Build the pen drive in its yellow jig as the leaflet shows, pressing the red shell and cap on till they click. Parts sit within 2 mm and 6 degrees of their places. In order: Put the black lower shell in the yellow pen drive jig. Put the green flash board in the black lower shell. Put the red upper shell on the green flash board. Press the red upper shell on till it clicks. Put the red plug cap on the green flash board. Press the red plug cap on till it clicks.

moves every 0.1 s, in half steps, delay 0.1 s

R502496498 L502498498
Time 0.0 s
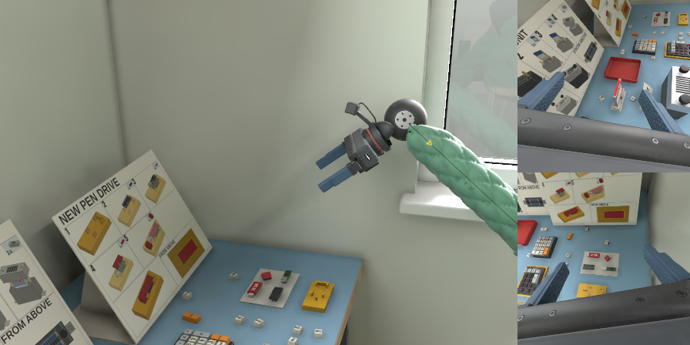C521 R531618552419559508505494600110e661657490 L426615391491550586593535489110e502654265

R502494498 L502494498
R502484498e496486504 L502484498e498486504
R502470498e496472504 L502470496e498472504
R502458496e496460504 L502458496e498462504
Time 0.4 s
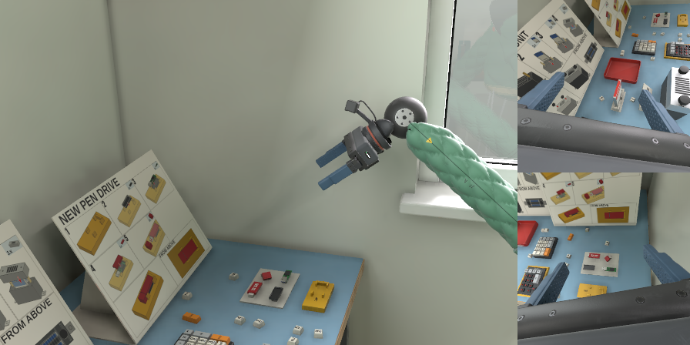C521 R531616552419559508505494600110e661657490 L426612391491550586593535489110e502653265

R502450496e496456508 L502452496e496458506
R502444498e495452512 L502444498e492452505
R502446498e495454510 L502446498e492452505
R502454498e496458506 L500454498e496458504
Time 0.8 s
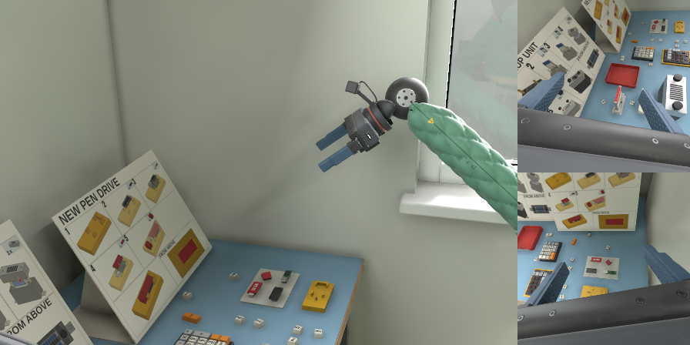C521 R531605552419559508505494600110e661647491 L426602391491550586593535489110e501644265

R502454498e496458506 L500456498e498458504
R502456498e496458504 L502458496e498460504
R502454496e496458504 L502456496e498458504
R502456496e496458504 L502454496e498458506
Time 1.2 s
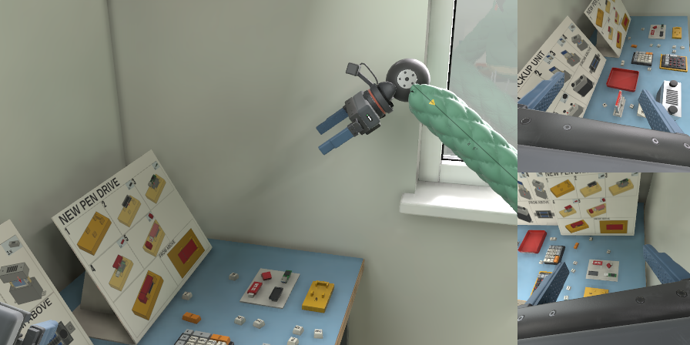C521 R531594552419559508505494600110e661635491 L426591391491550586593535489110e501632265

R502458498e496460504 L502458498e498460506
R502456498e496458506 L502456498e498458506
R502454498e496458506 L502456498e498458504
R502456498e496458506 L502458498e498458504
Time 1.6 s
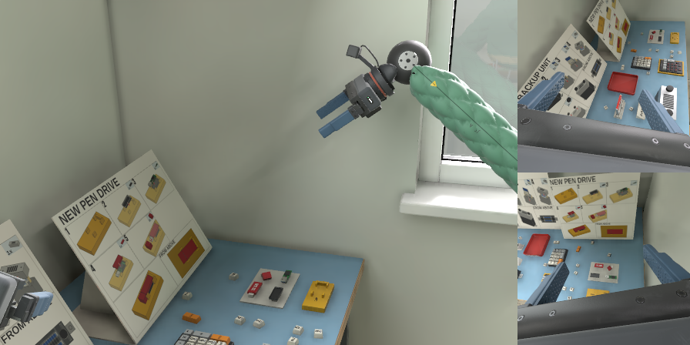C521 R531587552419559508505494600110e661629491 L426583391491550586593535489110e501626265

R502456496e496458506 L502456496e498458504
R502462496e496462502 L502462496e500462504
R502470496e496464496 L502472496e504466504
R502484498e496480498 L502486498
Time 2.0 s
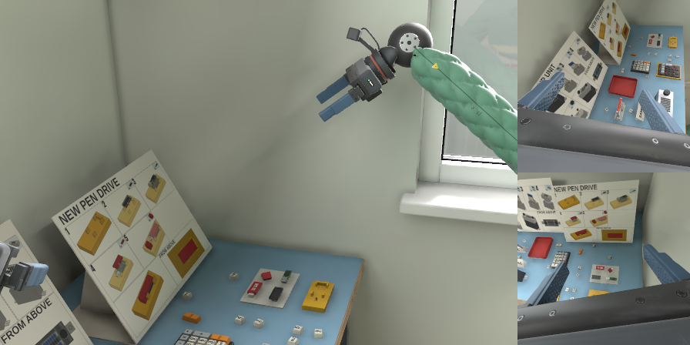C521 R531579552419559508505494600110e661620490 L426575391491550586593535489110e501617265

hold
hold
hold
hold
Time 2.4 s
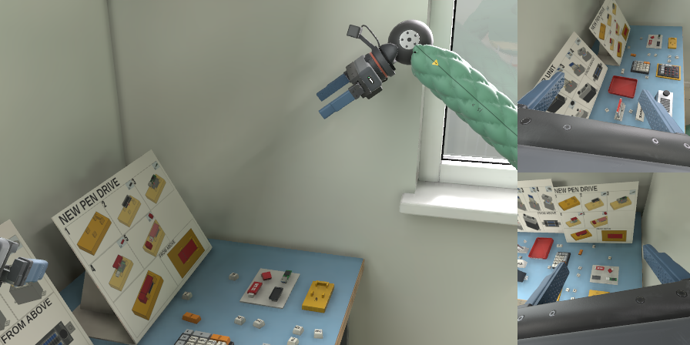C521 R531578552419559508505494600110e661618489 L426575391491550586593535489110e502614265

hold
R502494496
R498494494502500502500
R494494494502498504500e496500506 L502496496
R488492493502496508500e498498506
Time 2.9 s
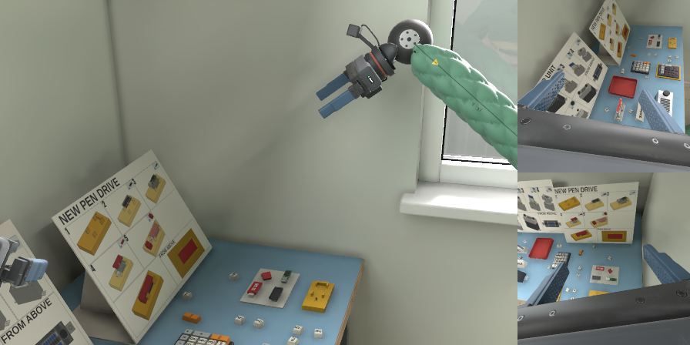C521 R530578552419558508506494600110e661618489 L426575391491550586593535489110e502614265

R485490491501494510500e496500504
R481490489503494512500e494502502
R477486487503494516500e494504500
R473484484505494518500e494504500
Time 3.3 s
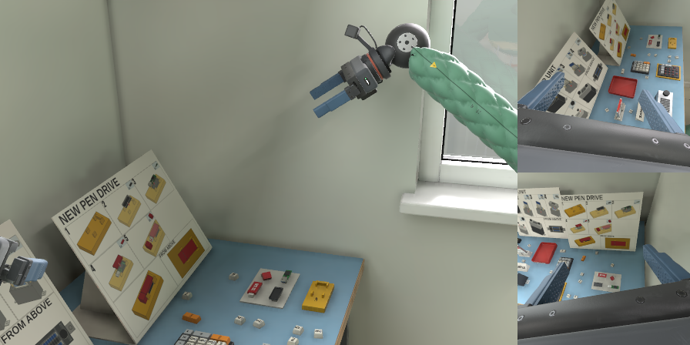C521 R527577550415552506502493600110e661618489 L426575391491550586593535489110e502614265

R469482482505494522500e494504498
R467480482505494524500e492506498
R467476482504494526500e492506498
R467474482504494528500e492506496
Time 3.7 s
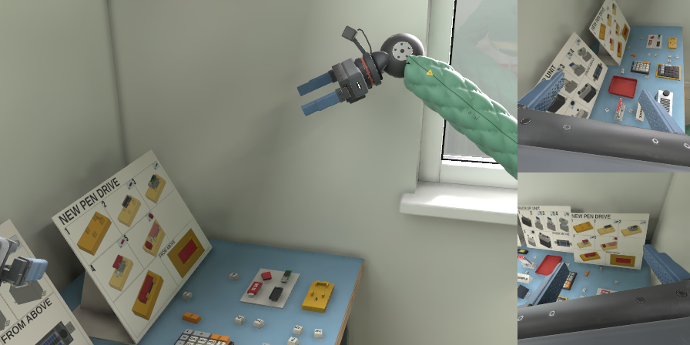C521 R520573547408538503499489599110e661619488 L426575391491550586593535489110e502614265

R467472484504496530500e492508494
R469470486504500532500e492508494
R471470486504502534500e492510494
R475470490502504536500e493510492
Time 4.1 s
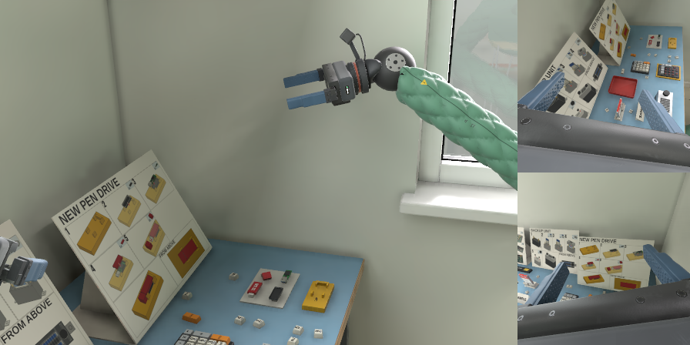C521 R512568544401517502499486599110e660620486 L426575391491550586593535489110e502614265

R478470495502508536500e491510491
R482472499502510536500e491508491
R488476505500514534500e491510489
R493480512496518534500e491510489
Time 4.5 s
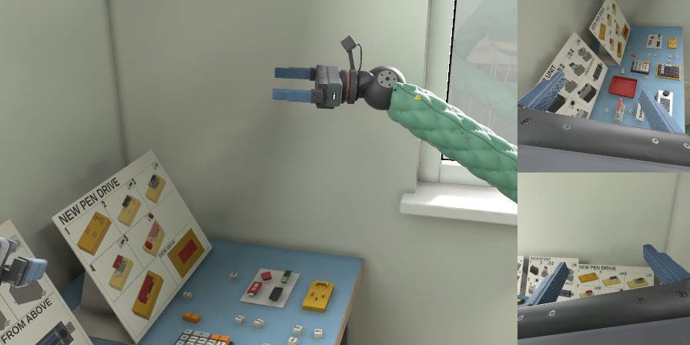C521 R506562543401490507508485599110e660622483 L426575391491550586593535489110e502614265

R497486516494522534500e491512489
R501492520494526530500e491510489
R506500524492530526500e489510489
R510512531489534523500e491510489
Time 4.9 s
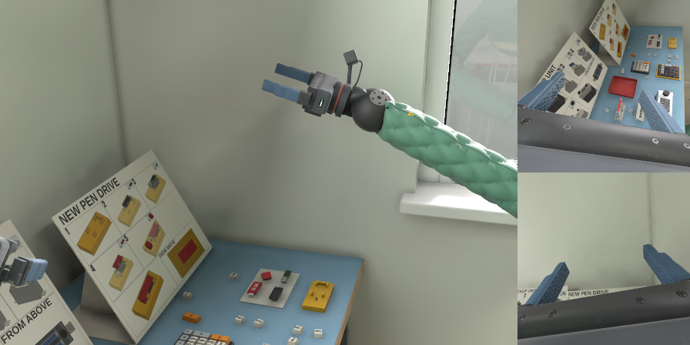C521 R505560547408468523527493596110e659624480 L426575391491550586593535489110e502614265

R516526533487536519500e491510489
R520538533485538515500e493508492
R524550534481540511500e494506494
R528560532478542505500e492506494
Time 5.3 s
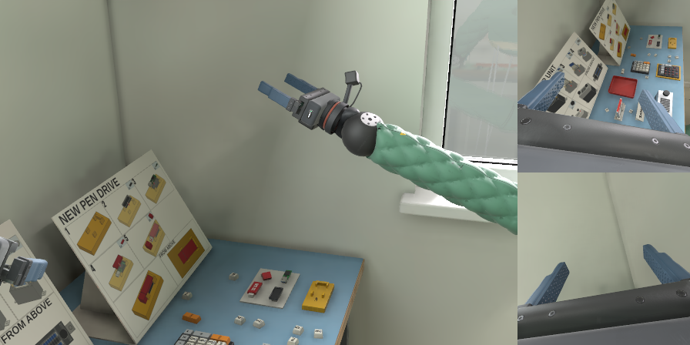C521 R507566555423459549551507586110e658626476 L426575391491550586593535489110e502614265

R530570530476542501500e490508493
R532578526474542496500e488508493
R533586520470540494500e486508495
R531590514466536494500e482510497
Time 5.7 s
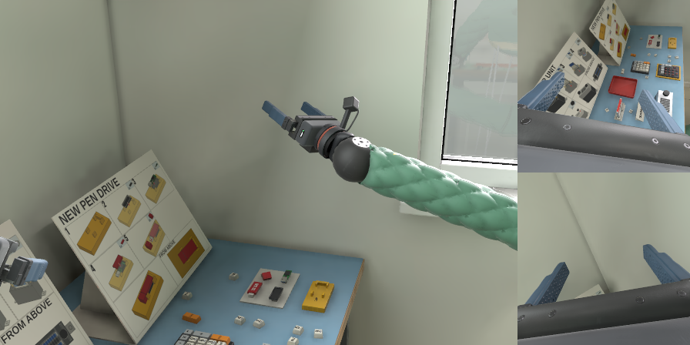C521 R514582562444470577575521563110e658628473 L426574391491550586593535489110e502614265

R529594510462534496500e476512499
R524596503458532495500e470512502
R518598493454530495500e466512504
R511598483452526497500e464514506
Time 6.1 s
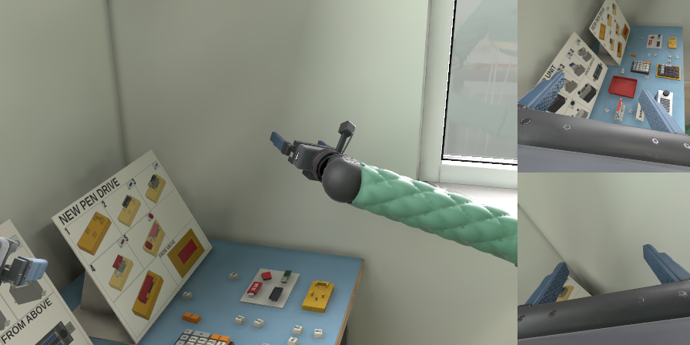C521 R520603565466496594589532534110e655630471 L426574391491550586593535489110e502614265

R506596474454524497500e459514508
R502596464452522495500e457514509
R499590454452520493500e459512511
R499582448454518493500e459512511
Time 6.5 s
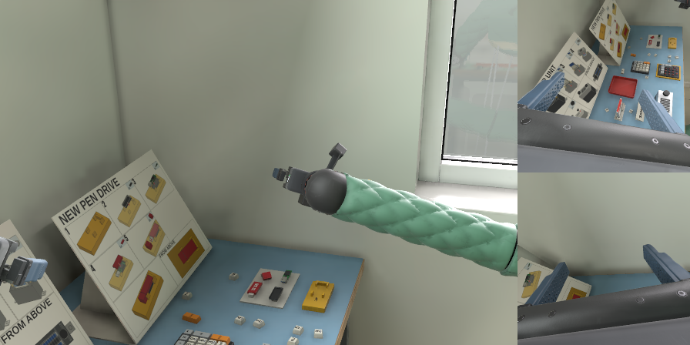C521 R521626560484530594593536505110e649632472 L426575391491550586593535489110e502614265

R499572444458514491500e461510510
R498566440461512490500e461510510
R500556442463512488500e461508508
R502550442465510488500e463506508
